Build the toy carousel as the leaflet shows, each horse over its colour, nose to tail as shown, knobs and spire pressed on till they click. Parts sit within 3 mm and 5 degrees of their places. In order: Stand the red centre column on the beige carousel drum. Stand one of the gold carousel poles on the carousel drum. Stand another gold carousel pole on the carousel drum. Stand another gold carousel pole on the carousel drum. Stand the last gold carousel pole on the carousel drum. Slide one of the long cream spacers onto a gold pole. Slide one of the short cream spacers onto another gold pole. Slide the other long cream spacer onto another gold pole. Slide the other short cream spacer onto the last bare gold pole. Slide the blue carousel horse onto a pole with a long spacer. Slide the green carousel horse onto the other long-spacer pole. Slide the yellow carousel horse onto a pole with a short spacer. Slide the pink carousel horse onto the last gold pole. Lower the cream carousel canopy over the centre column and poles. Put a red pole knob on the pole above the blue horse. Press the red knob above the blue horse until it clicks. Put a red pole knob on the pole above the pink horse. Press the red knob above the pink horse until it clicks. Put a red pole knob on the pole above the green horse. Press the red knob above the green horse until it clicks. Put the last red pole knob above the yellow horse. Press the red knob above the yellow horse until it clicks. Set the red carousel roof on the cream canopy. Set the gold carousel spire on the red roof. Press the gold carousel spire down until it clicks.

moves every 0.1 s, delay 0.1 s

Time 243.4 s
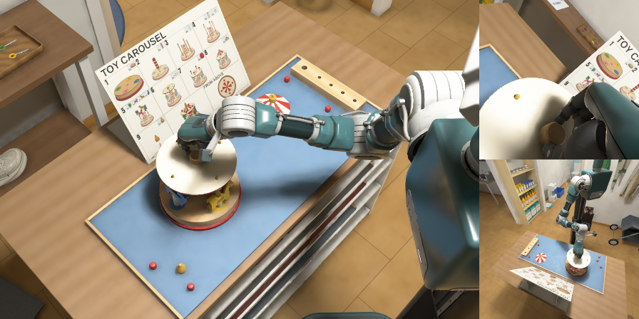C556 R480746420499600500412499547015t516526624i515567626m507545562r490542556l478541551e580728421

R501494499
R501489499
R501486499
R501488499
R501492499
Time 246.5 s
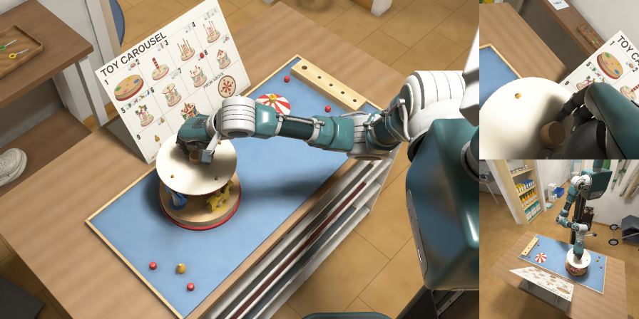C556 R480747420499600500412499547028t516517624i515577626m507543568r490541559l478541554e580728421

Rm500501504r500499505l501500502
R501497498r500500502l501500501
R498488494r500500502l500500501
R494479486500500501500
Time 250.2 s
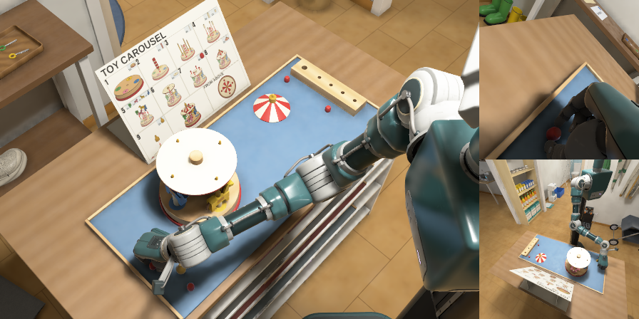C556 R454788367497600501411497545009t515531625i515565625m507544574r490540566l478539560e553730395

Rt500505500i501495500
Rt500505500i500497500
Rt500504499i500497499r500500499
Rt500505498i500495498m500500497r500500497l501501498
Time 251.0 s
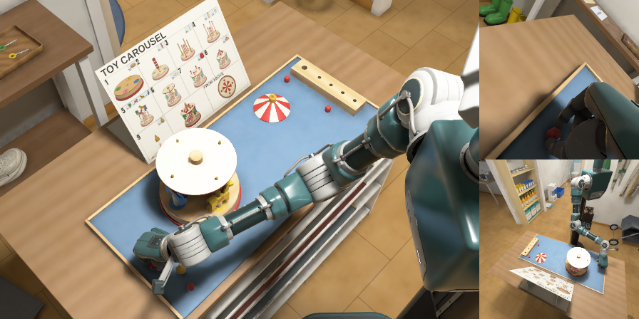C556 R454787367497600501410497544005t515533625i515562626m507544571r490540563l479539557e553730396

R505461510500494500500m500500497r500501498l500501498
R507455516500490500500e505493533
R508451521500487500500e504489539
R508450522500486500500e503486539
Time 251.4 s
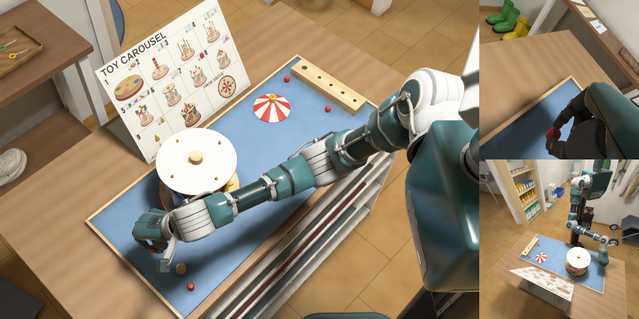C556 R456769372496600500406496534004t515534624i515562626m507544567r490541560l479540555e554729405

R509451524500486499500
R510453527500486499500
R512459533500485500500
R514466538499484500500
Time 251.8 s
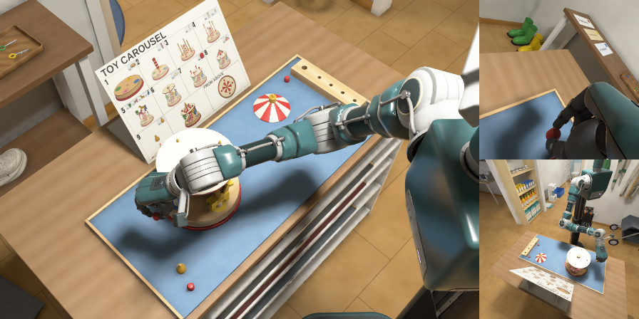C556 R460749384496600500401496513004t515534624i515562626m507544567r490541560l479540555e556722421

R515477542499485499500
R514488541500486500500
R512496533500489500500
R509500524500493500500
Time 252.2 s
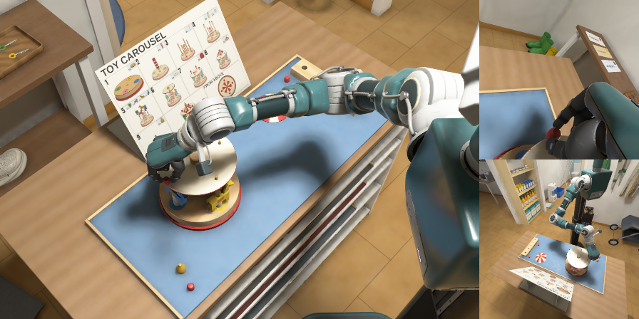C556 R466741402496600499400496491004t515534624i515562626m507544567r490541560l479540555e564711440

R505501512
hold
hold
R501499499500500500500
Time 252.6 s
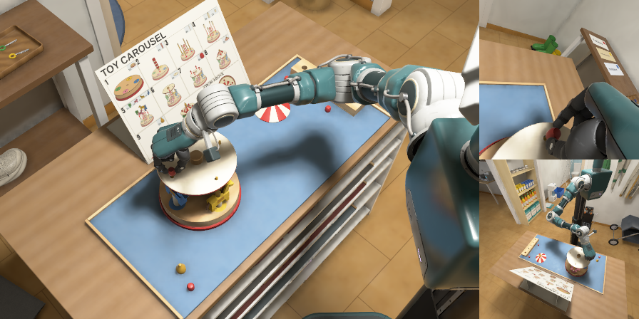C556 R467742406496600498401496487004t515534624i515562626m507544567r490541560l479540555e568707445

hold
hold
R501501500501500502500
R502502500501500504500
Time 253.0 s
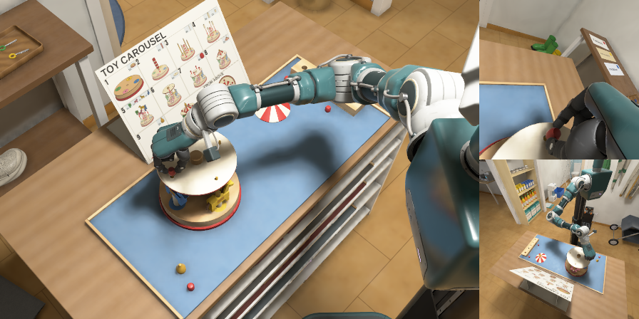C556 R467742407495600499401495487004t515534624i515562626m507544567r490541560l479540555e568707445

R503502499501500505500
R503502499501500504500
R502503499
R500504499500500501500
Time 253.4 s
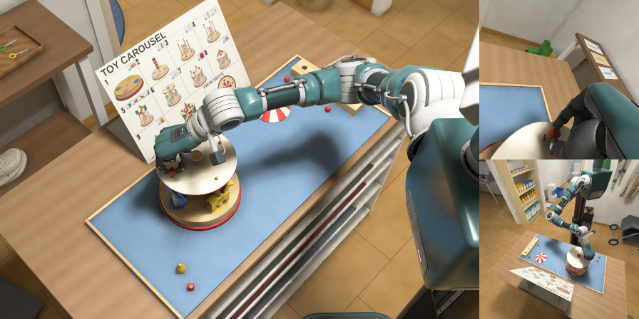C556 R468743407490599499401490487004t515534624i515562626m507544567r490541560l479540555e571708445

R500505499
R501505499
hold
R502500498
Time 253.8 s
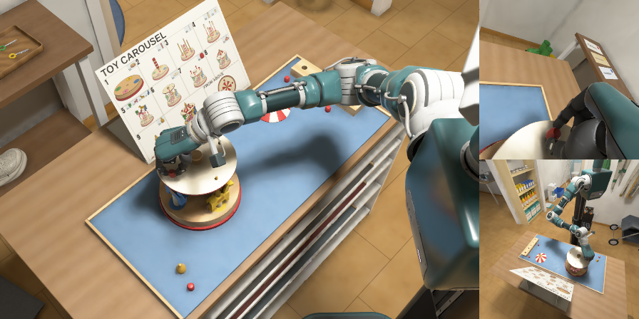C556 R467745407490599499401490487004t515534624i515562626m507544567r490541560l479540555e572708445

hold
hold
R501500499t501504499i501495498
Rt500501500i500498500
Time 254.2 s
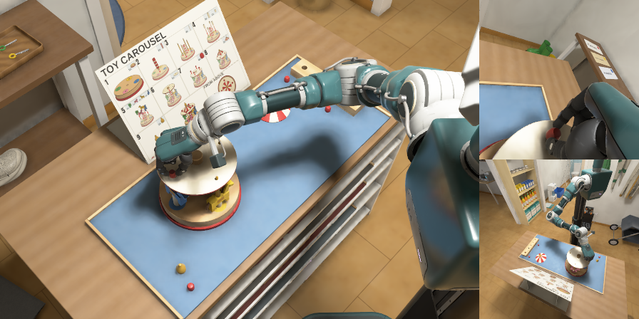C556 R467745407489599499401489487004t515534624i515562626m507544567r490541560l479540555e572708445

Rt500499500i500501500
Rt500499500i500501500
R501498499t500498500i500502500
R502496499t500498500i499503500
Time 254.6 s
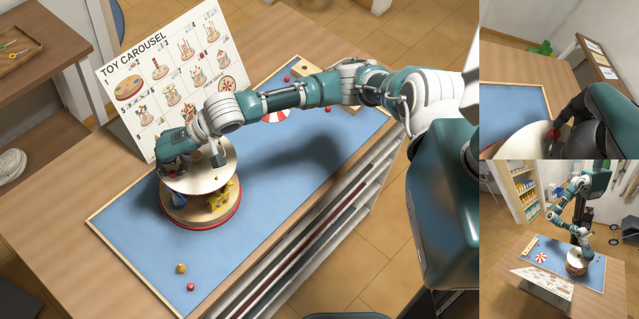C556 R467745407490599499401490487007t515532625i515564626m507544567r490541560l479540555e572708445

R503490499500500499500t500495500i499505500m500500501r500500501l500500501
R507485500500500497500t500490499i500509499m500499503r500500502l500499502
R512488502500500495500t500487499i500510499m500499505r500499503l501498503
R517495502500500493500t500491500m499500505r500499503l501499503
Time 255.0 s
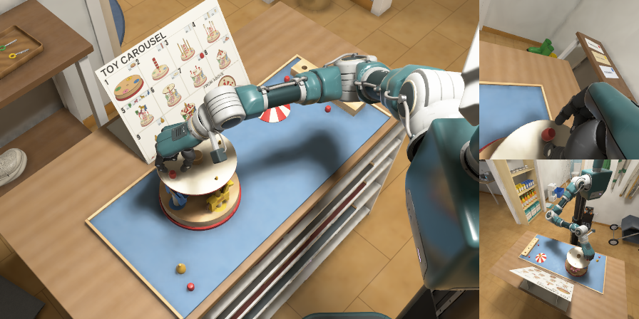C556 R469741407492600499401492487018t515524624i515571626m507543569r490540562l478540556e572707446

R515502502500500493500r500500502l500500502
R509505500m500500502r500500502
R505508499500500498500m500500501l500500501
R503508499r500500501
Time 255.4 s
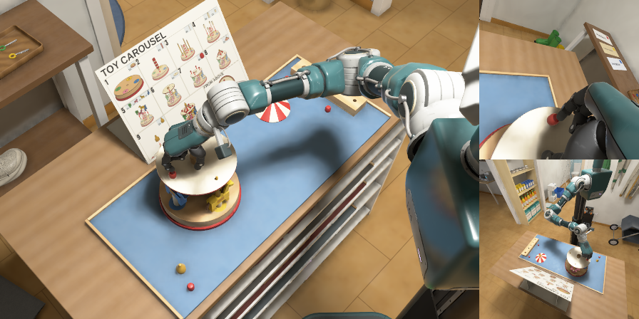C556 R474742408500600499401500487027t515518625i515577625m506543574r490540565l478539559e573704449

R503510500
R503513500
R503513500
Ri501499501
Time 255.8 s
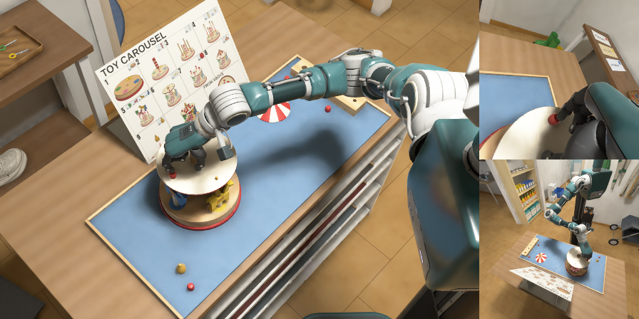C556 R474743408498600499401498487028t515518625i514577625m506543574r490540566l479539559e574705448

R502506499
R501501499
R500500498
R500501497i500499501
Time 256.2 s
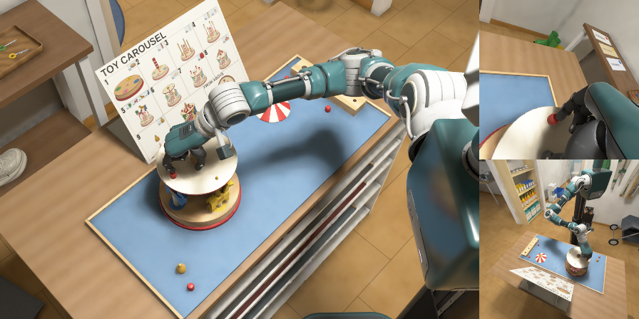C556 R474743409499600499401499487027t515518625i515576625m506543574r490540566l479539559e573704449

hold
R502500498
R502493499
R501486499
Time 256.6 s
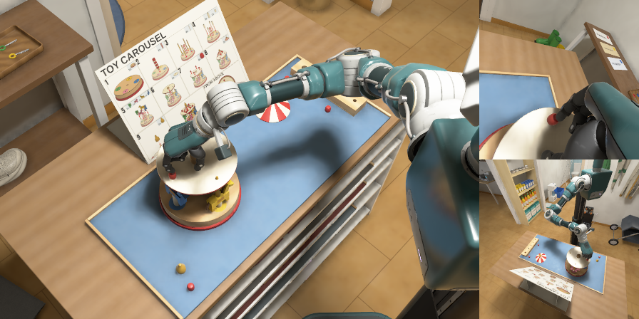C556 R474742408500600499401500487027t515518625i515576626m506543574r490540566l479539559e573704448

R500487499i500500499
hold
hold
hold
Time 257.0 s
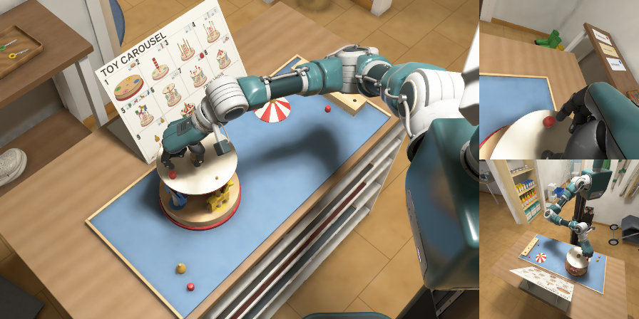C556 R474739408500600499401500487027t515518625i515576625m506543574r490540566l479539559e572703449

R502498486t500503500i500497500
R502497472t500505500i500495500
R503500460501501501500t500505500
R504504454t500501500i500499500
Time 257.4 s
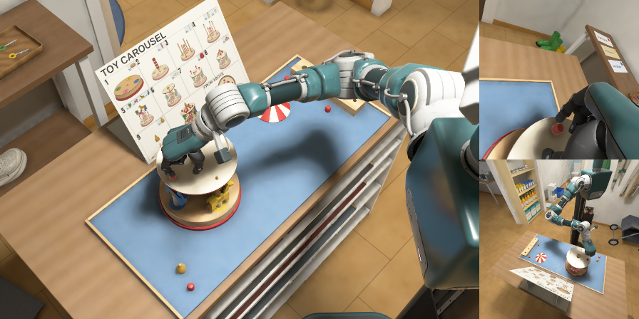C556 R475738401500600499401500487022t515521625i515572625m506543574r490540566l479539559e570705447

R505511451500501501500t500505499i500495499m500500498r500501499l500500499
R504519453t500502500i499498500m500500501r500501500l500500501
R504527456500501501500t500503500i500498500m500500501l501500500
R504532460500502501500t500504499i500496499m500500498r500500498l501501498
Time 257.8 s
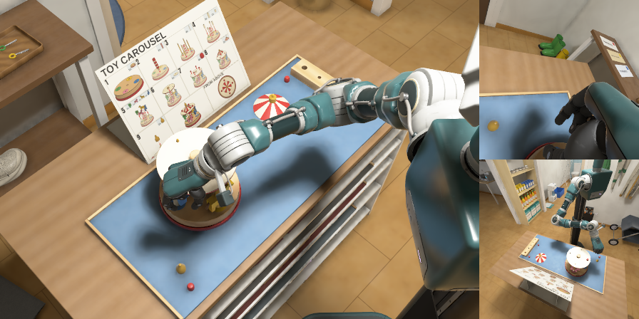C556 R476744381499600500401499489017t515524624i515570625m506543574r490541565l478539559e565715436

R505537464t500499500i500499500m500501500r500500501l501500500
R504541468500501501500t500498500m500500501l500500501
R503543470
R503543472i500501500
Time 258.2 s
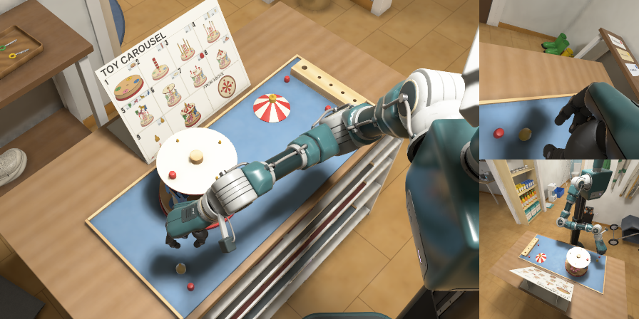C556 R477760366498600499400498491016t515525624i515569625m506543574r490541566l479539559e566724423

R504539476500501502500e505511480
R503534479
R503527483
R502520487
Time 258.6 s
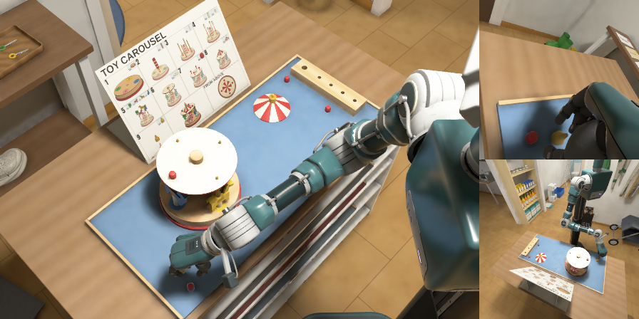C556 R478778356497600499400497493017t515524624i515570625m506543574r490541566l479539560e569731412

R502510493
hold
hold
hold
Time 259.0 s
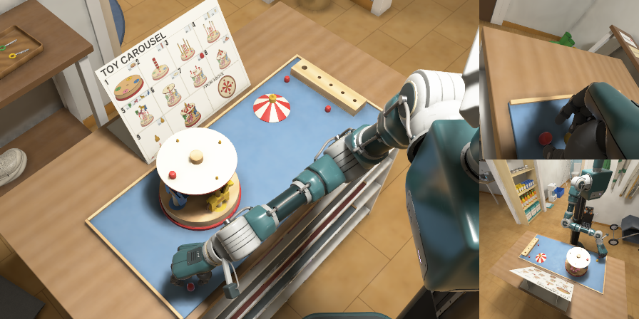C556 R479781354497600499400497493017t515524624i515570625m506543574r490541566l479539560e569731410

hold
R500508500500501500500
R499516501
R500516500
R501512500
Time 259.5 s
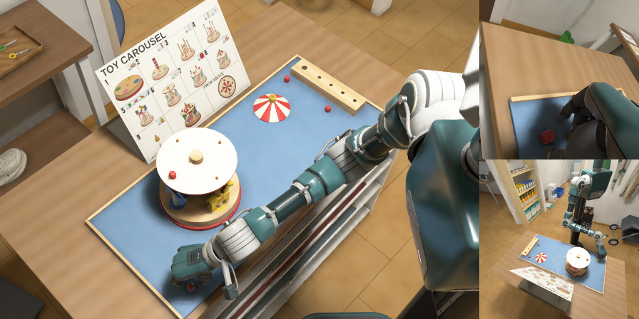C556 R478784354497600499400497493017t515524624i515570625m506543574r490541566l479539560e569732410

R501507499
R501502499
hold
hold
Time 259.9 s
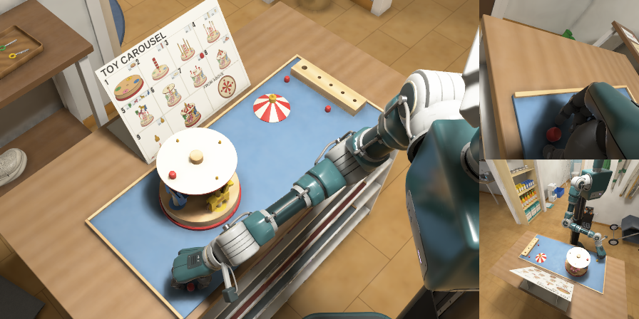C556 R478788354497600499400497494017t515524624i515570625m506543574r490541566l479539560e570732409

Rt500504500i500496500
hold
Rt500504500i500496500
Rt500504500i500496500
Ri500496500
Rt500503500i500496500
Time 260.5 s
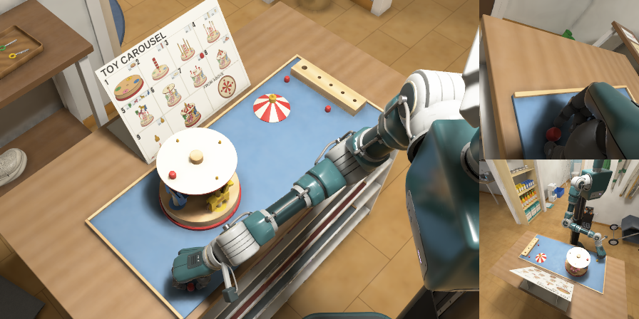C556 R478788354497600499400497494009t515530624i516564625m506543574r490541566l479539560e570732409

Rt500503500i500495500
Rt500504500i500495500
Rt500501499i500498499
Rt500504499i501496498m500500498r500500498l500500498
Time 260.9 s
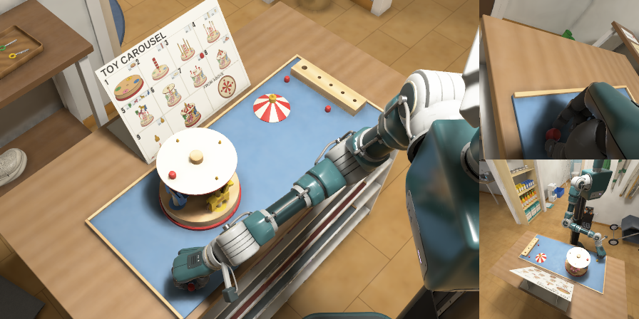C556 R478787354497600499400497494006t515531624i515561626m506543574r490541566l479539560e570732409

Rm500500497r500500497
Rt500506499i500495499m500500497l500500497
R501492501m500500497r500500497
R500479503m500500497r500500497l501501498
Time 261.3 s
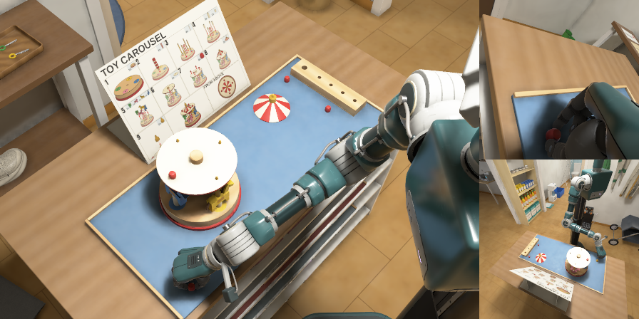C556 R478786355497600499400497494005t515532624i515561625m506544571r490541563l479539557e570732409

R499467510i501495499m500500497l500501498
R498461521
R497459531500501500500r499501499
R496458534e495483532
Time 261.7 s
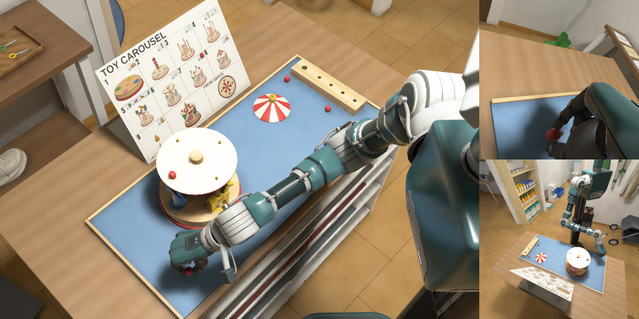C556 R477773362496600499400496494005t515532624i516561626m506544568r490541561l478540555e569730415

R496457534e494481533
R496457534e495480531
R497459535e496479530
R496460537
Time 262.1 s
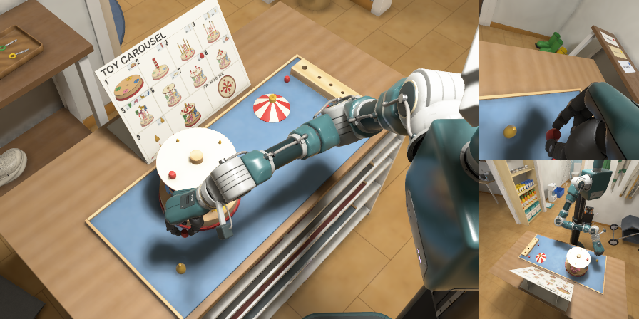C556 R475755377496600499400496494005t515532624i516561626m506544568r490541560l478540555e567722428

R496464540500501499500
R495467544
R495473547
R495480550
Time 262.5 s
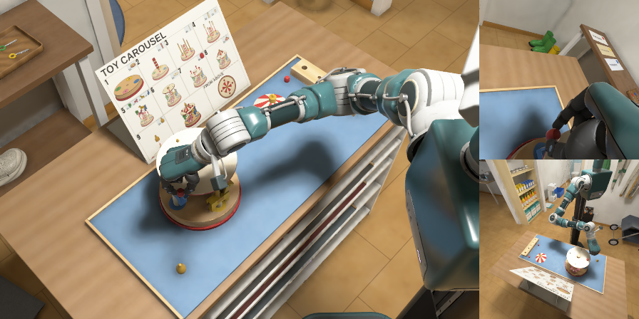C556 R472739398497600499400497494005t515532624i516561626m506544568r490541560l478540555e568709444

R495489552
R494497553
R494502551
R495503548
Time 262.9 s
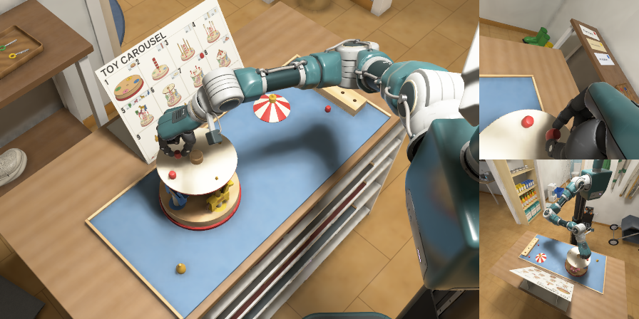C556 R469737421497600499400497494005t515532624i516561626m506544568r490541560l478540555e572699453

R496506538
R498512524
R500513511501501500500
R501507503
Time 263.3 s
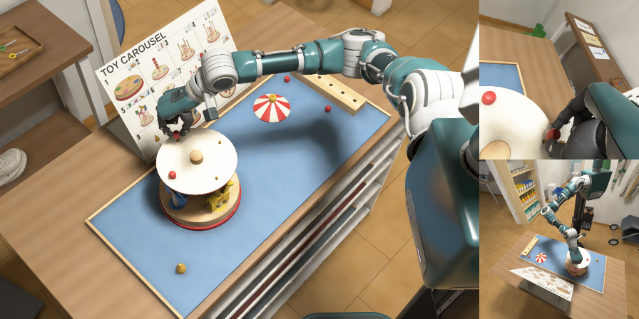C556 R467741432497600499400497494005t515532624i516561626m506544568r490541560l478540555e573696454

Rt501505499m500500499
R501499498500500501500
hold
R502499499
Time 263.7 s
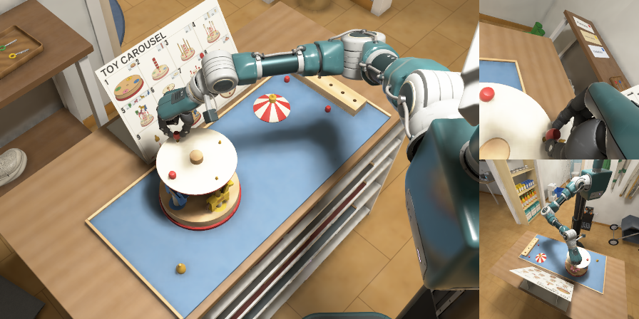C556 R467742433497600499400497495005t515532624i516561626m506544567r490541560l478540555e574697454

hold
R501499499
R501501499501500499500
R501503499502500499500
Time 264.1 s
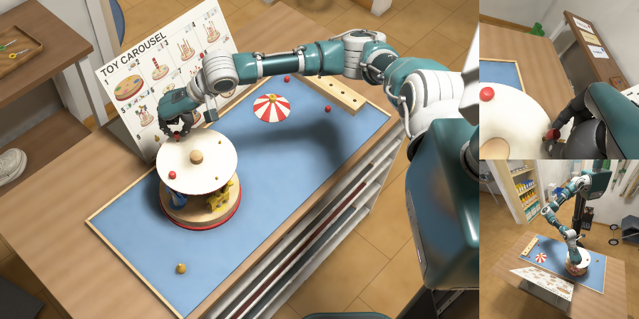C556 R467742433497600499400497495005t515532624i516561626m506544567r490541560l478540555e574697454

R501504499502500499500
R501504499
R501504499
R501504499
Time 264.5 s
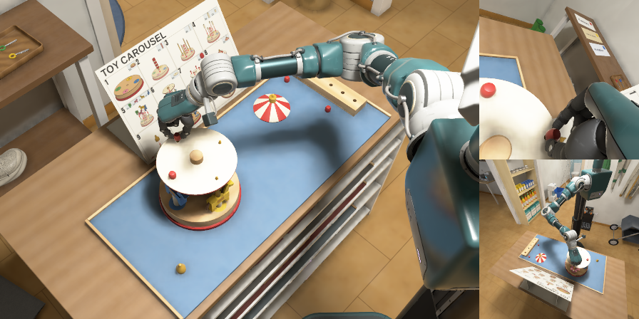C556 R467744433498600501400498495005t515532624i516561626m506544567r490541560l478540555e573698454

R501503499
hold
R502500499
hold
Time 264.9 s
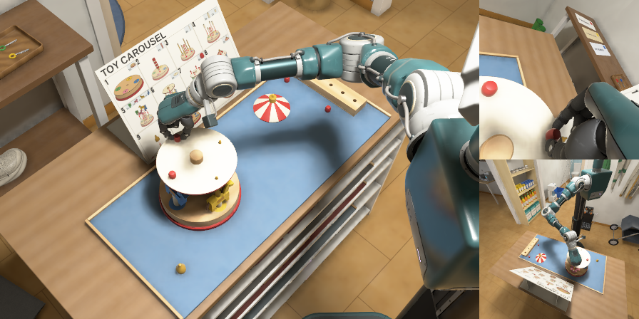C556 R467746433498600501400498495005t515532624i516561626m506544567r490541560l478540555e573698453

hold
R501500499t501502499i500498499
Rt500499500i500499500
Ri500501500
R501498498t500499500i500502500
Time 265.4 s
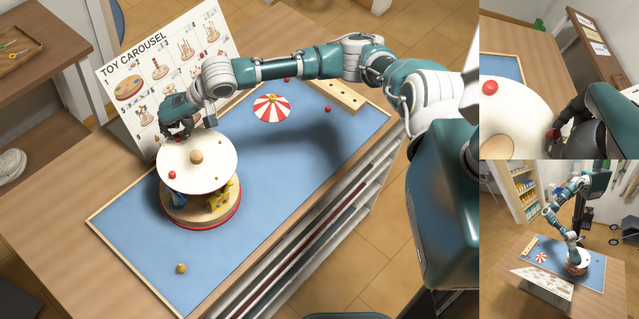C556 R467746433498600501400498495007t516531624i516561626m506544567r490541560l478540555e574698453

Rt500498500i500503500
R501496499t500497500i500503500
R503489499t500492500i500508500m500500502r500500502l500500502
R506482499t500488500i500513500m500500505r500499503
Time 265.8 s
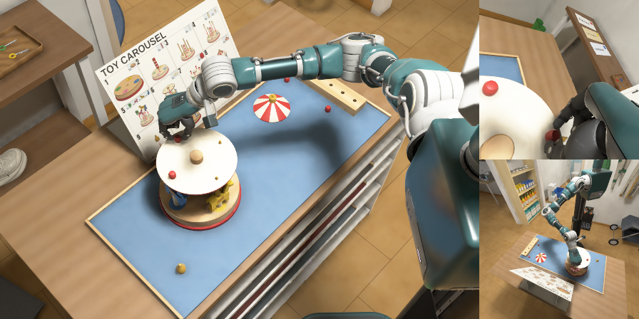C556 R467745433498600501400498495010t515529625i516564626m506544567r490541560l478540555e574698453

R514486499499500499500i499510500m500500505r500498503
R521495500498500498500m500500504r500499503l500500502
R518502500
R511505499499500499500m500500502
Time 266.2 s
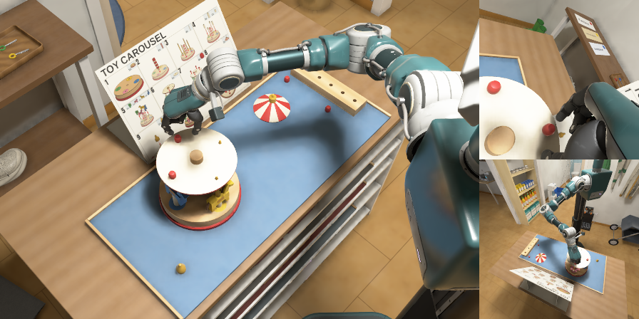C556 R473741433499600500400499495027t515518625i515576626m506544573r490540564l478540557e577693457

R505508499r500500501
R503509499
R503510499l501499501
R504513499i500501500
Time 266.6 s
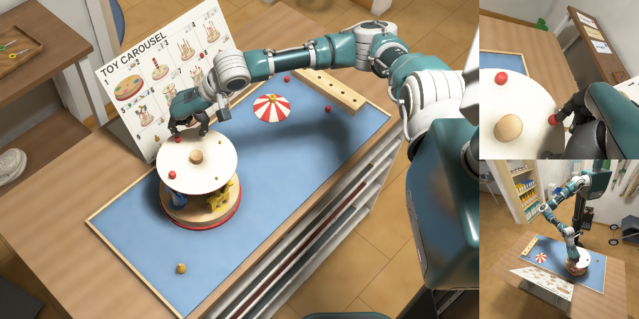C556 R475743433499600499400499495028t515517624i515575625m506543574r490540565l478540558e580693457

hold
R503510500
R502505500i501501500
R501500499
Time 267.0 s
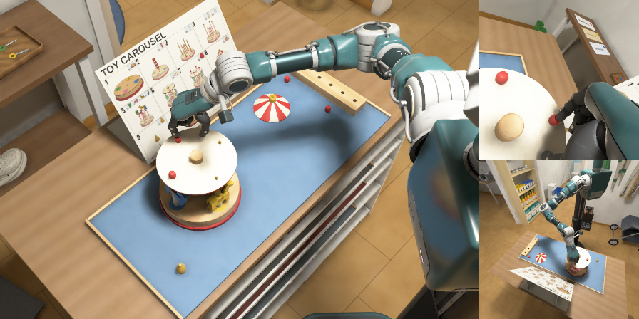C556 R475743434498600499400498495028t515517624i515576625m506543574r490540566l479539559e580693457

R500499498
R499499497
Ri500500501
R501498498
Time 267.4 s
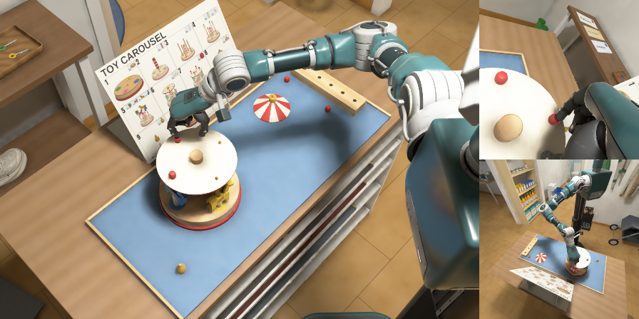C556 R475743433500600499400500495028t515517624i515577625m506543574r490540566l479539559e579693457

R502491499
R501485499
R500487499
R500494498
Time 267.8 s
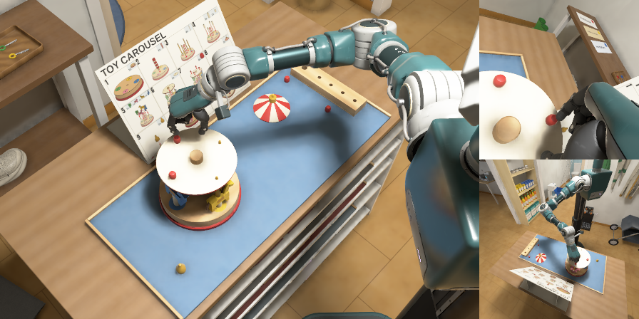C556 R475740433500600499400500495028t515517624i515577626m506543574r490540566l479539559e579691458

hold
hold
R513499506t500503500i500496500
R526498513t500505500i500494500e526485508
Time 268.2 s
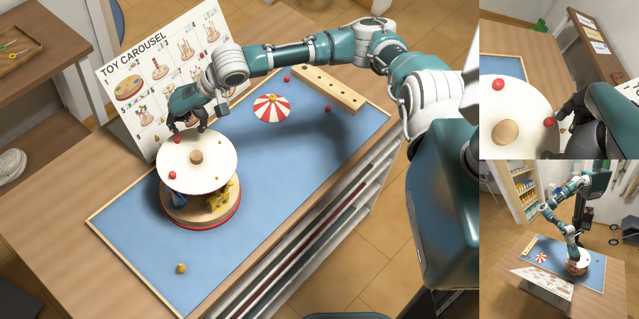C556 R475738433500600499400500495028t515517624i515577626m506543574r490540566l479539559e579691458

R536496519500501501500t500505500i500494500e539496501
R543496523t500505500e546505494
R546497526500502500500i500495499m500500499e549507490
R547497527500502500500t500505499i500494498m500500497r500501498l500500498
